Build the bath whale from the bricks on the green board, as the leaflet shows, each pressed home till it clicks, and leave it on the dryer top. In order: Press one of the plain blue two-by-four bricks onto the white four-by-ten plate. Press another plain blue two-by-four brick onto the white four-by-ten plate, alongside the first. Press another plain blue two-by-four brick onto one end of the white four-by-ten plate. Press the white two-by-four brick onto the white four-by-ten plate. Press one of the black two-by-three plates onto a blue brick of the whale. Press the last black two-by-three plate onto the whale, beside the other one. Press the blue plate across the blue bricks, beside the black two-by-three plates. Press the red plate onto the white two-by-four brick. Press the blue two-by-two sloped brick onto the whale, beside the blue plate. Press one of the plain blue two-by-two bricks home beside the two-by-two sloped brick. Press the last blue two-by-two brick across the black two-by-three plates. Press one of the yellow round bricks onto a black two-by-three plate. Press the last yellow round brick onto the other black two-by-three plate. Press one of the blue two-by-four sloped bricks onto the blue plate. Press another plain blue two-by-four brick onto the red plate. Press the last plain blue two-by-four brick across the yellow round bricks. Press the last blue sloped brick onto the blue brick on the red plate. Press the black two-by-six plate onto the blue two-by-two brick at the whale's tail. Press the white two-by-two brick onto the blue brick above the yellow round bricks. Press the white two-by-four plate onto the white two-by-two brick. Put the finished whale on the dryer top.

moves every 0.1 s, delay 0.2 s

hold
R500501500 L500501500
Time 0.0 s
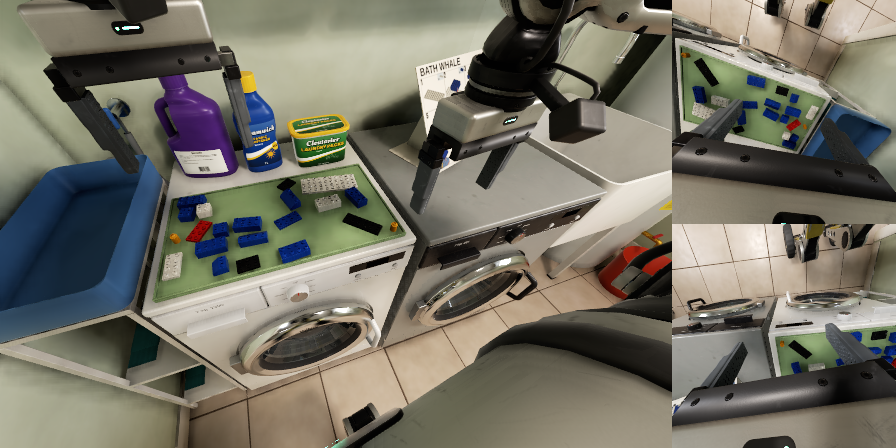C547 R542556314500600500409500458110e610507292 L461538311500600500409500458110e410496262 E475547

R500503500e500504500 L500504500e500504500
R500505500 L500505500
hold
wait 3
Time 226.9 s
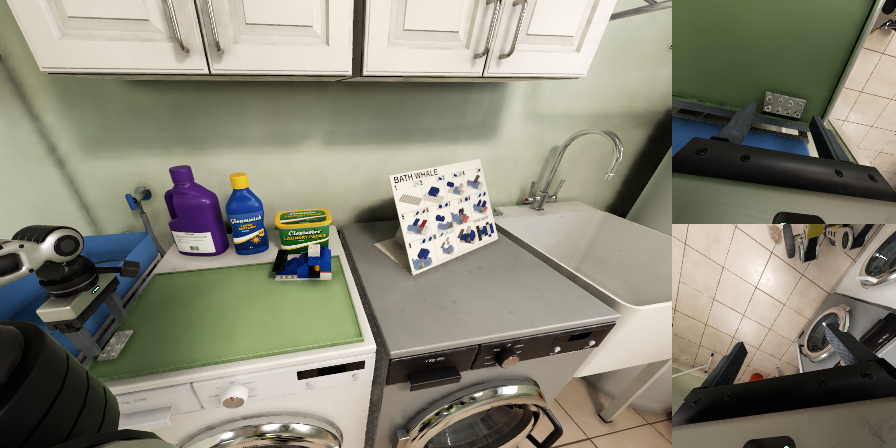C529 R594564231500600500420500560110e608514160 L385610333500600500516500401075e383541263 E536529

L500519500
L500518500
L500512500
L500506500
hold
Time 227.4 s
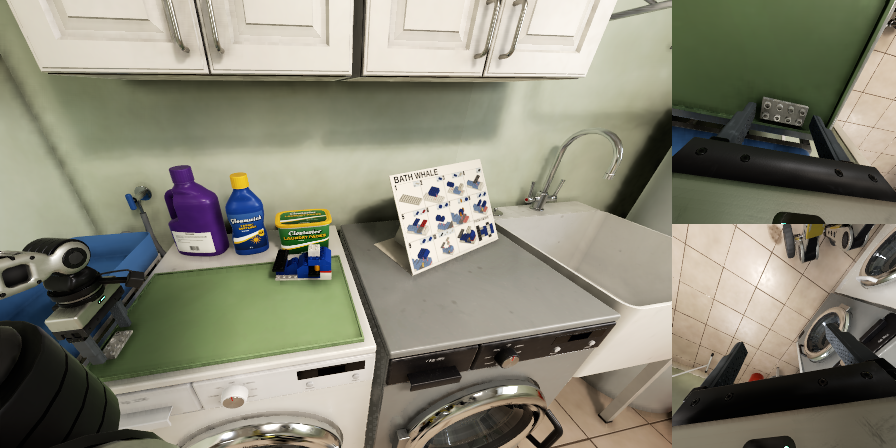C529 R594564231500600500420500560110e608514160 L385616333500600500516500401075e383542264 E536529

hold
hold
L500500500500500500460
L500500500500500500460
L500500500500500500460
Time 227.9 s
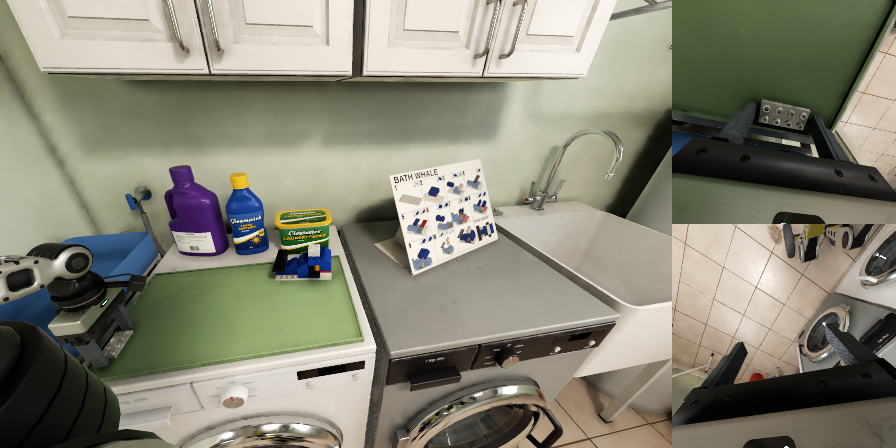C529 R594564231500600500420500560110e608514160 L385618333500600500516500401074e383543264 E536529

L500500500500500500490
L500500500500500500490
L500500500500500500490
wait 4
L500486500
L500471500
L501457500e500495493
L502450501
L507448505
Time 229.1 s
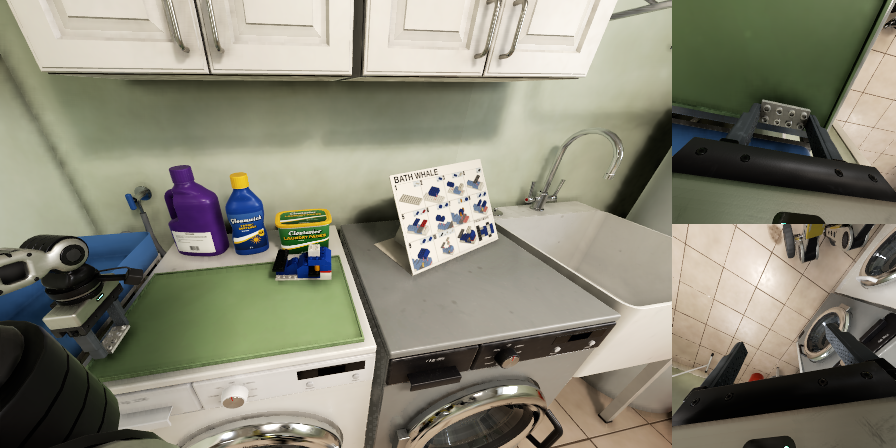C529 R594564231500600500420500560110e608514160 L385612333500600500516500401063e383541263 E536529

L515452509499501500500
L528463516
L539476523500502500500e501499529
L546488527500502500500
L548496528500502499500
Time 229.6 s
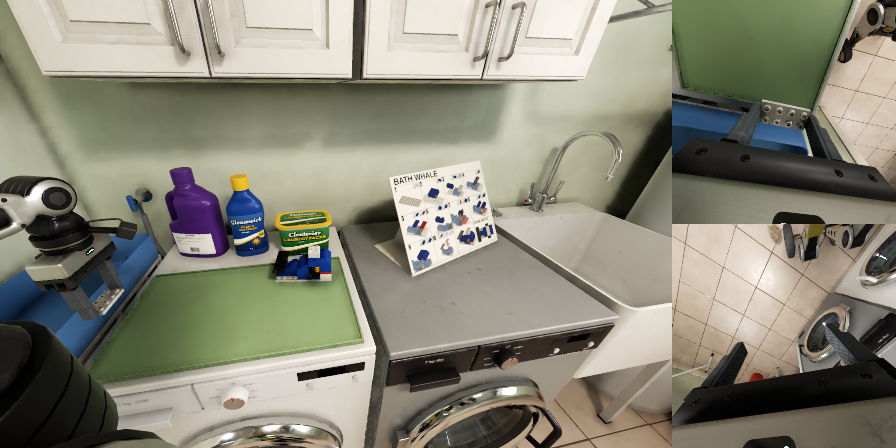C529 R594566231500600500420500560110e608515160 L390590336500600500515500401063e383538266 E536529

L548500528500502499500
L547501528500502500500
L547500528500502500500
L547500528500502500500
L547500528
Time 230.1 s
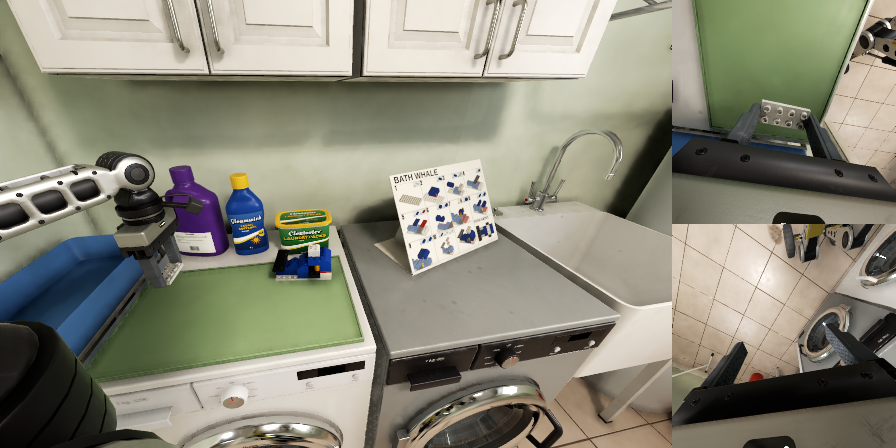C529 R594564231500600500420500560110e608514160 L414585350500600500511500401063e387536286 E536529

L548500528501502500500
L548500528
L547500528500502500500
L547500527500502499500
L547500527501502499500
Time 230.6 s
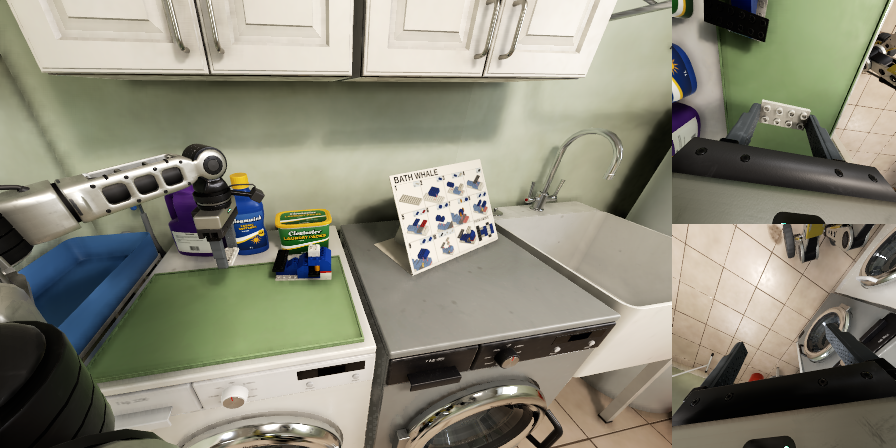C529 R594564231500600500420500560110e608514160 L442585366499600500508500400063e399536309 E536529

Re500500501 L547500528501502500500e540498531
L547500528501502500500
L547499528501502500500
L546501527500502500500
L540507523500502500500
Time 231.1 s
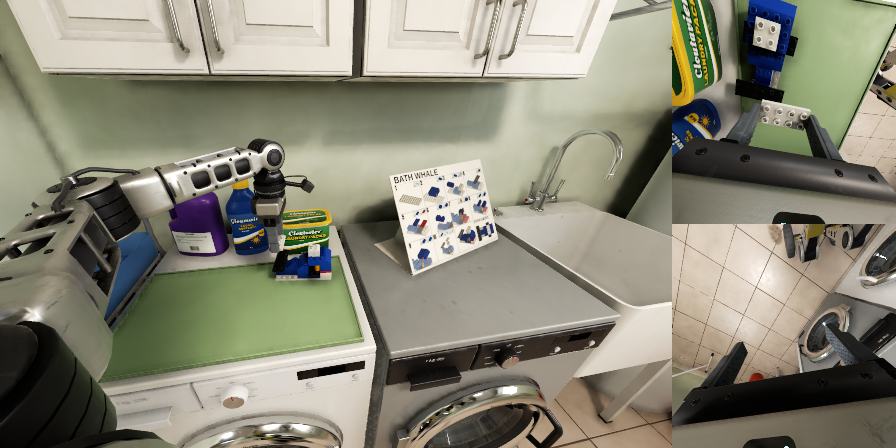C529 R594564231500600500420500560110e608514160 L465585379500600499505499400063e421537327 E536529

L530513518
L517519511
L507520505
L501514502
L500506500
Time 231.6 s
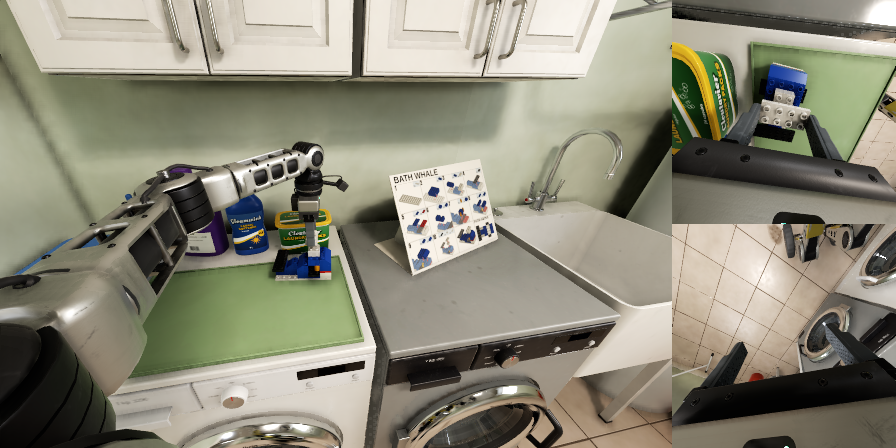C529 R594564231500600500420500560110e608514160 L485588391500600499502499400063e442538335 E536529

hold
hold
hold
L499501501500501500500
L499503501
L500503500500501500500
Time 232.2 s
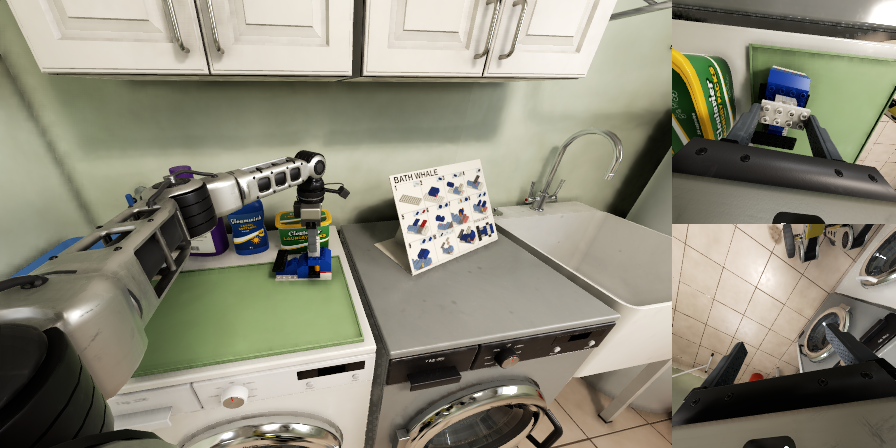C529 R594564231500600500420500560110e608514160 L487593391500600499502499400063e442540335 E536529

L500502500
L500502500
hold
hold
hold
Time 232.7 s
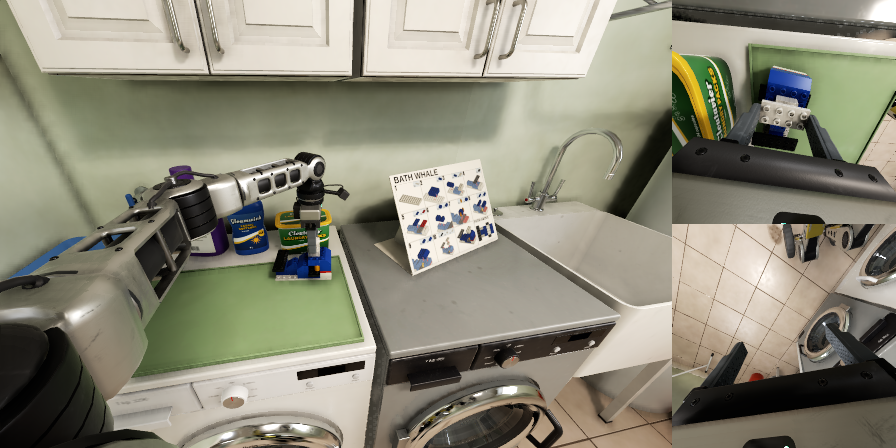C529 R594564231500600500420500560110e608514160 L486595392500600500501500400063e443540335 E536529

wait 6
L500502500
L500504500
L500508500
L500512500
L500513500
hold
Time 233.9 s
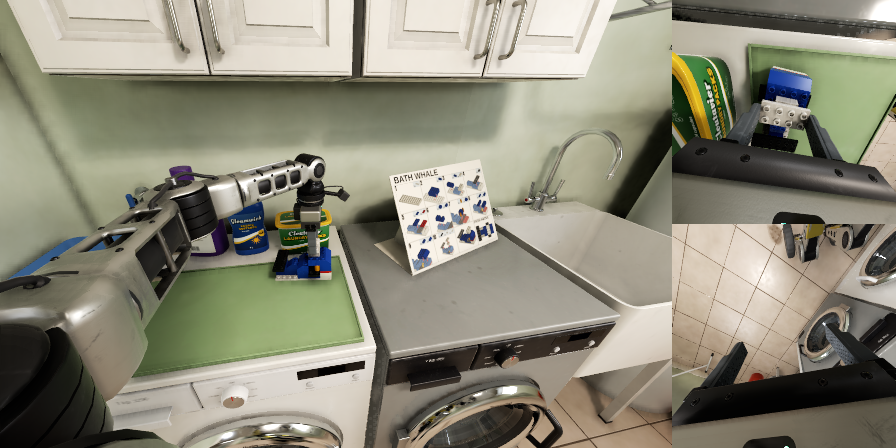C529 R594564231500600500420500560110e608514160 L486595392500600500501500400063e443541335 E536529

L500509500
L500506500
L500505500
hold
hold
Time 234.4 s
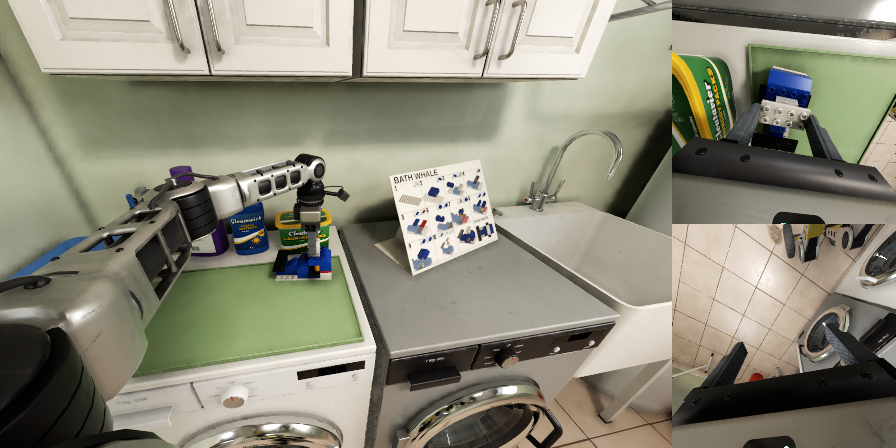C529 R594565231500600500420500560110e608514160 L486595392500600500501500400063e443541335 E536529

L500503500e499496500
L500500500e500497500
Le499500499
L500499500
hold
hold
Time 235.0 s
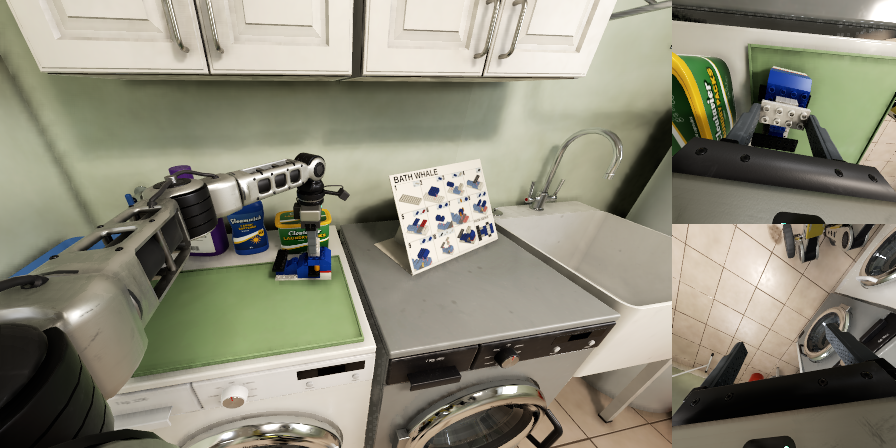C529 R594564231500600500420500560110e608514160 L486595392500600499501499400063e442540335 E536529

hold
L500499500501500500500
hold
hold
hold
hold
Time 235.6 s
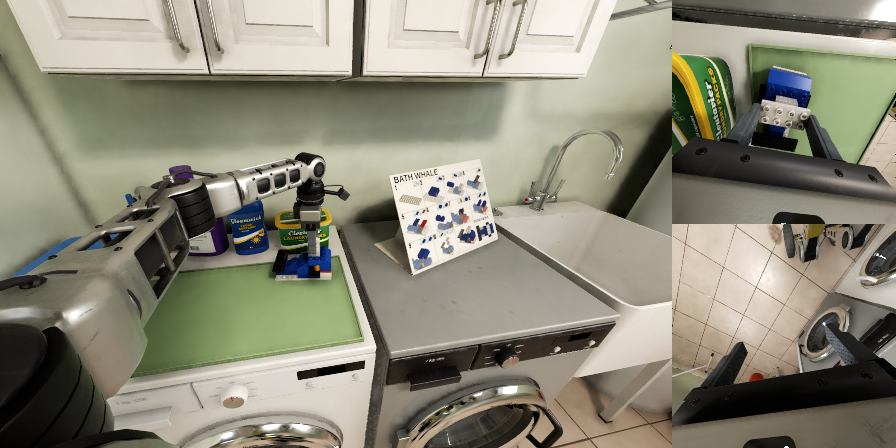C529 R594564231500600500420500560110e608514160 L486594392500600500501500400063e442540335 E536529

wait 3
L500500500500499500500
hold
hold
L500502500
L500505500
L500509500
L500512500
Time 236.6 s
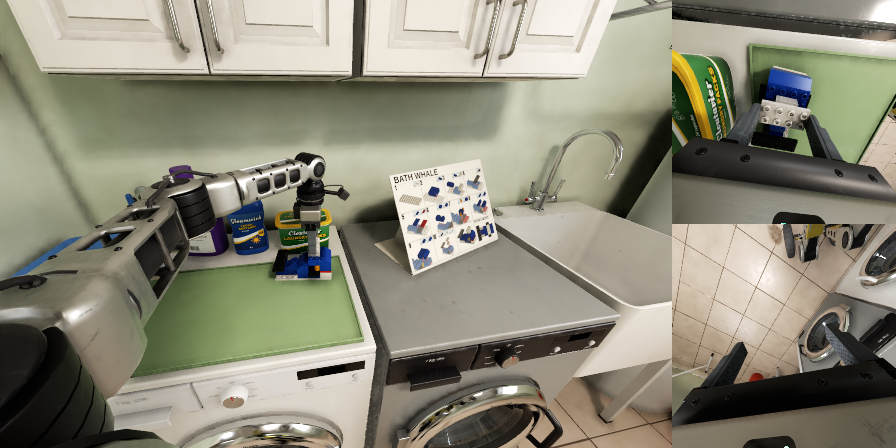C529 R594564231500600500420500560110e608514160 L486594392500600500501500400063e442540334 E536529

L500513500
hold
L500509500
L500506500
L500505499
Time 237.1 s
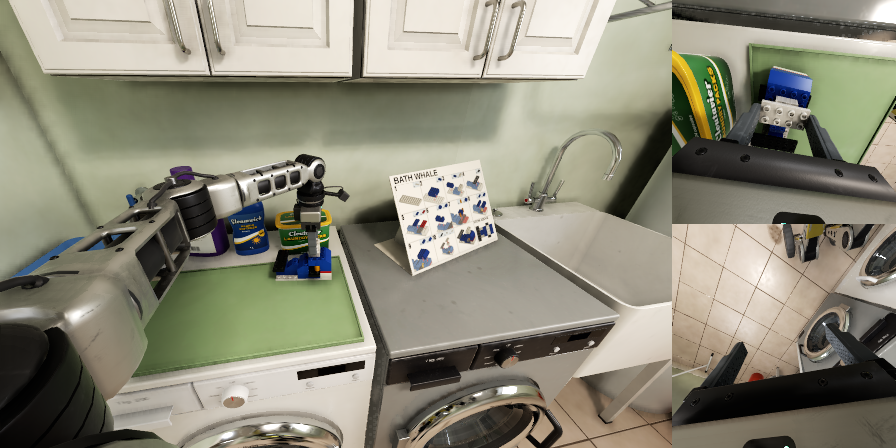C529 R594565231500600500420500560110e608514161 L486595392500600501502501400063e442541335 E536529

hold
hold
L500505500499500500511
hold
hold
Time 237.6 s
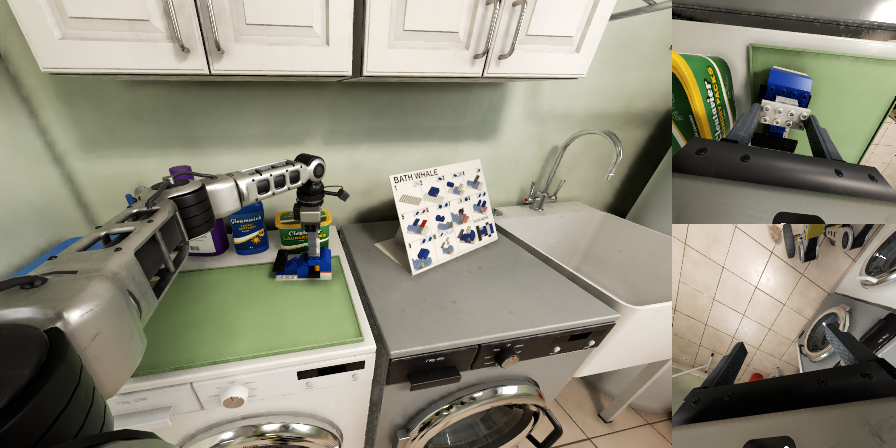C529 R594564231500600500420500560110e608514160 L486595392500600501502501400063e442540335 E536529

hold
hold
L500500500
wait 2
L500495500
L500491500
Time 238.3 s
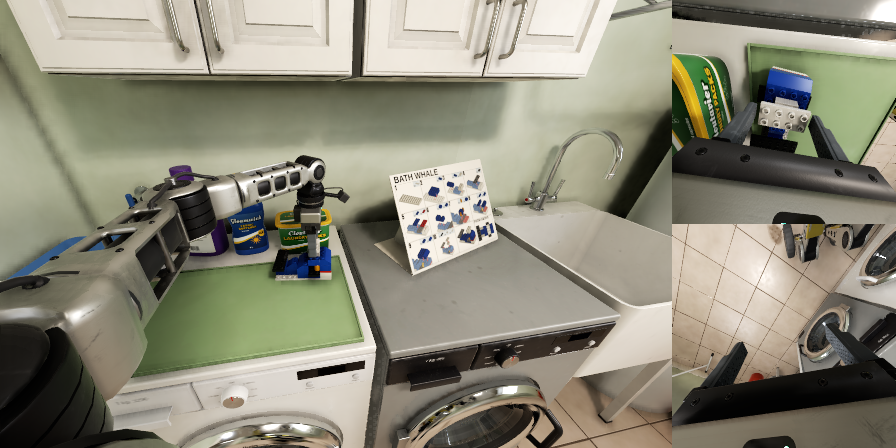C529 R594564231500600500420500560110e608514160 L486596391500600500502500400074e442541334 E536529

L500489500
L500490500
L500492500
hold
L500499500
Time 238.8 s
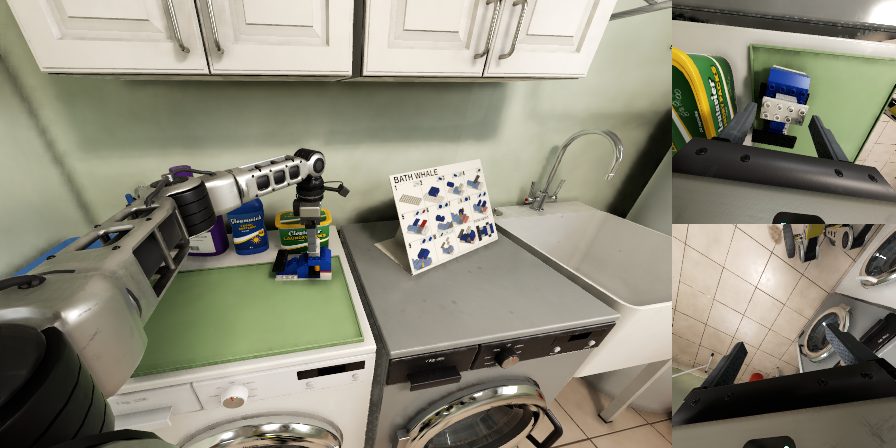C529 R594564231500600500420500560110e608514160 L486592391500600500502500400074e442539335 E536529

hold
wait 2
L500500500500500500460
L500500500500500500460
L501500500500500500460
L501501500500500500476
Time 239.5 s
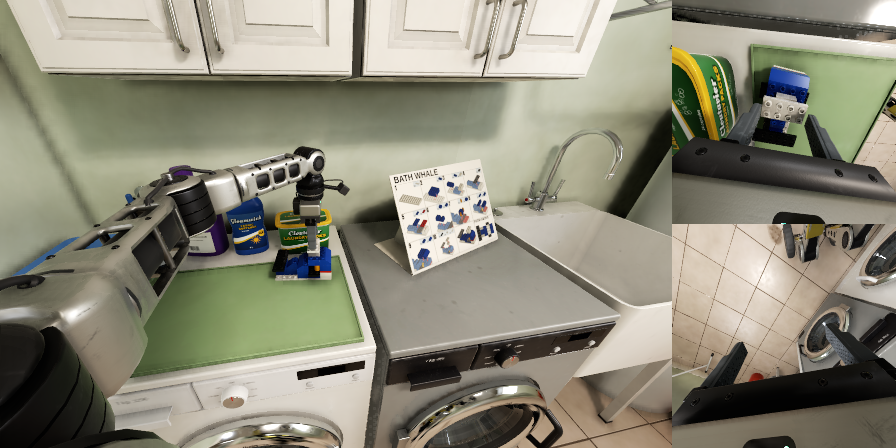C529 R594564231500600500420500560110e608514160 L486591391500600500502500400047e442539335 E536529

hold
hold
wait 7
L500502500
L500504500
L500506500
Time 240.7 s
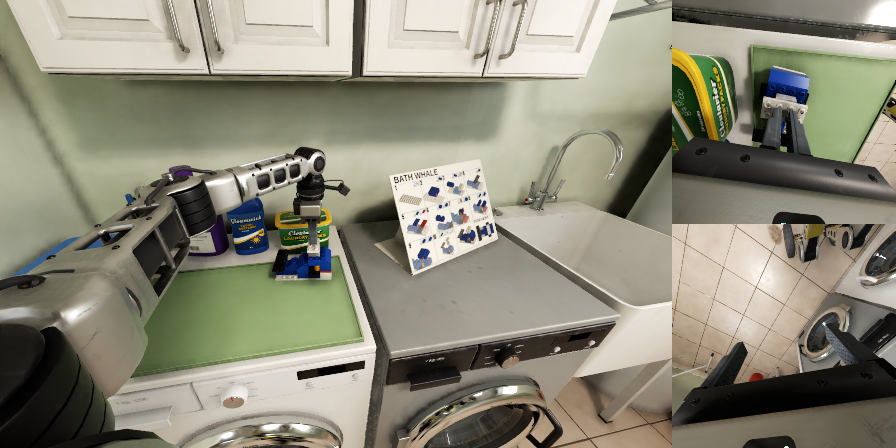C529 R594564231500600500420500560110e608514160 L487591391500600500502500400009e442539335 E536529

L500506500
L500507500
L500510500
L500513500
L500515500
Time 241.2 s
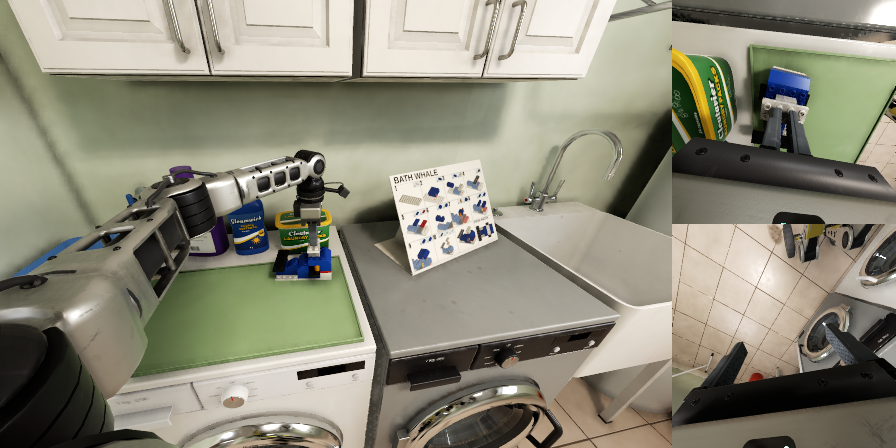C529 R594564231500600500420500560110e608514160 L487593392501600500502500400009e442540335 E536529

hold
hold
L500511500
L500506500
hold
hold
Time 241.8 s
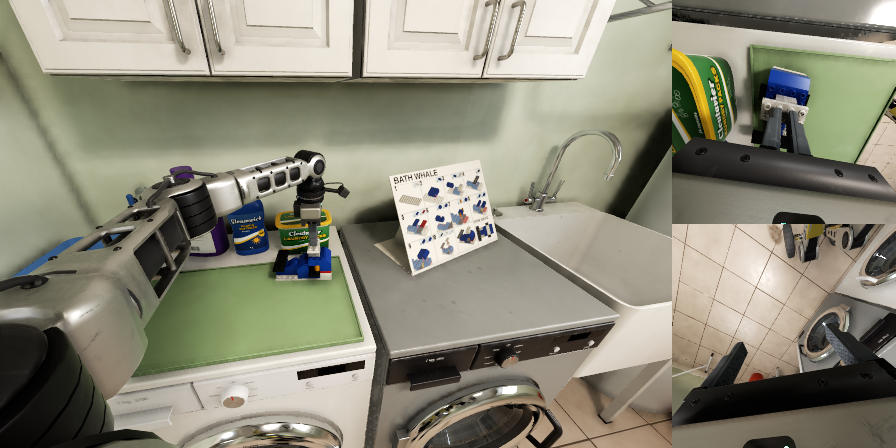C529 R594565231500600500420500560110e608514160 L487593392500600500502500400009e442540335 E536529

hold
L500505500
hold
L500501500
L500496500
L500495500
L500496500e499493500
L500498500e500495500
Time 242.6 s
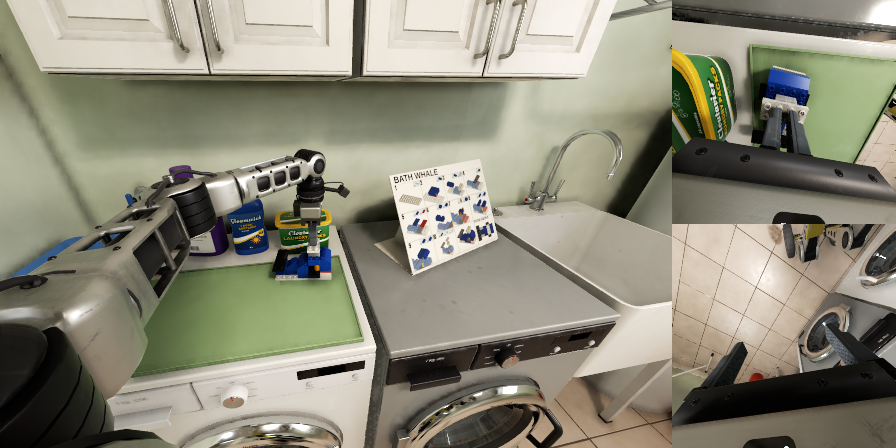C529 R594564231500600500420500560110e608514160 L487592391500600500502500400009e442540334 E536529

hold
hold
L500500500500500500540
L500500500500500500540
L500501500500500500540
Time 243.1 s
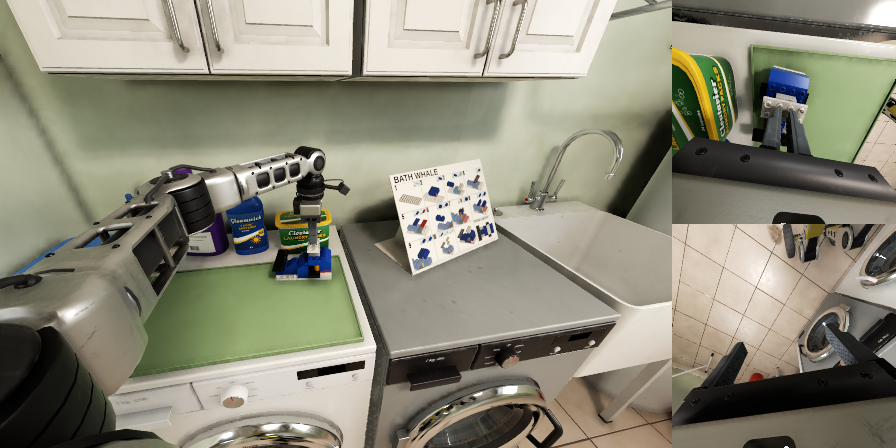C529 R594564231500600500420500560110e608514160 L487591391500600500502500400009e442538335 E536529

L500501500500500500526
hold
hold
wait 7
L500506500
L500512500
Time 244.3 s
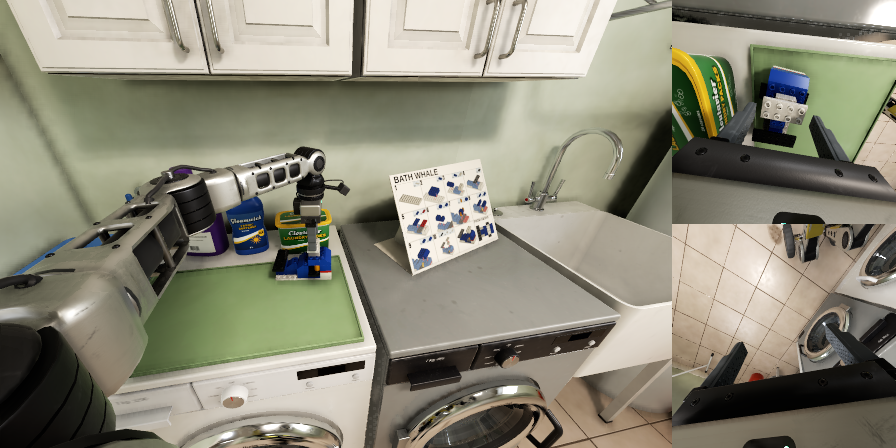C529 R594564231500600500420500560110e608514160 L487591391500600500502500400075e442538335 E536529

L500511500
hold
hold
hold
L500501500500500500460
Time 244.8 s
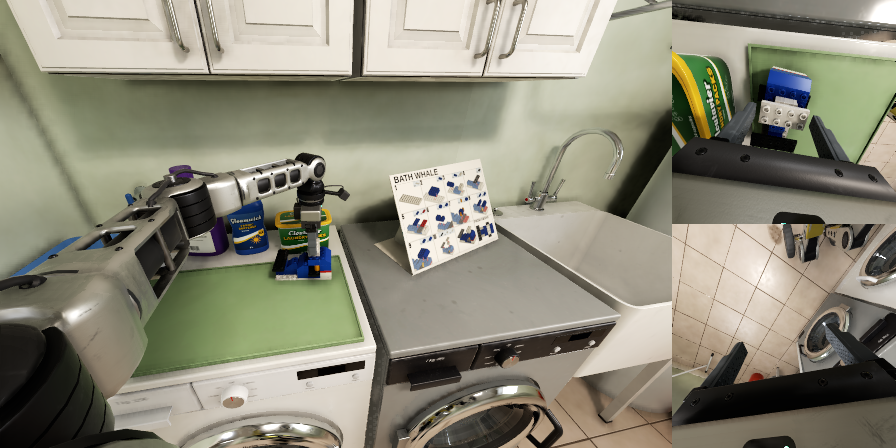C529 R594564231500600500420500560110e608514160 L487595391500600500502500400075e442540335 E536529

L500501500500500500460
L500500500500500500460
L500500500500500500490
L500500500500500500490
L500500500500500500490
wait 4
L500495500
L500490500
L500487500
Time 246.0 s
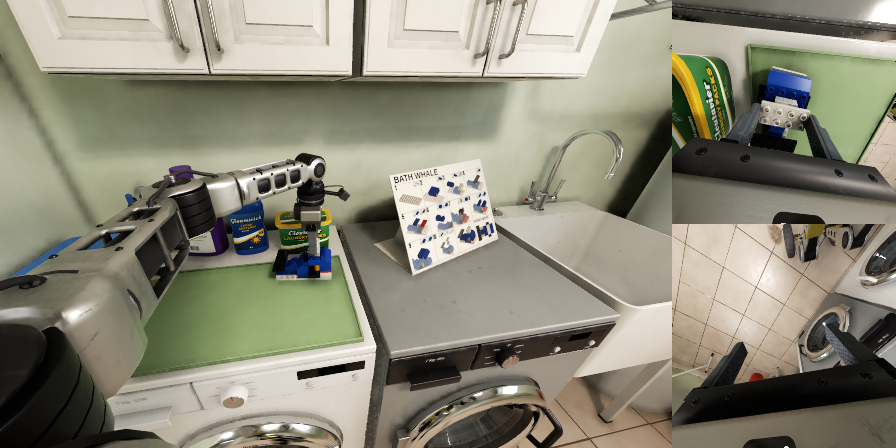C529 R594564231500600500420500560110e608514160 L487595391500600500502500400063e442540335 E536529

L500489500
L500492500
hold
hold
L500500500
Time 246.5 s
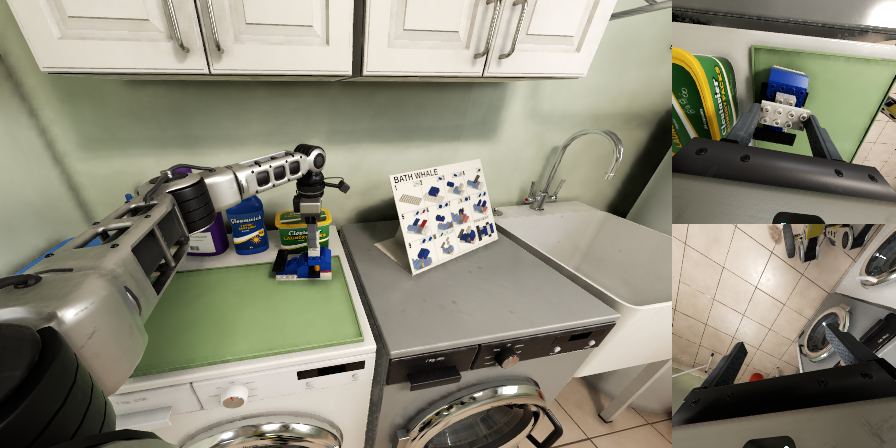C529 R594564231500600500420500560110e608514160 L487589391500600500502500400063e442538335 E536529

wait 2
L500509500
L501517500
L501514500
L500506500
hold
